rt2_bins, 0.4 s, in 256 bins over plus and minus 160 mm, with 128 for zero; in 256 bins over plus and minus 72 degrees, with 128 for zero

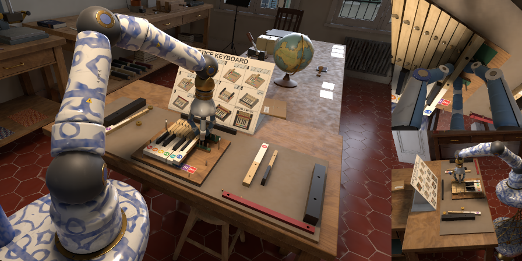R 528 -50 69, 1 0 -100, 1 -100 0, 20, tips 0 -14 147, 16 12 147, -16 12 147. Base. Camera -172 -371 585, 75 37 -55, 47 -88 5

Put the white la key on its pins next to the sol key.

0 128 126 142 128 128 128 196 128 122 128 130 128 128 125 129 128 128 128 128
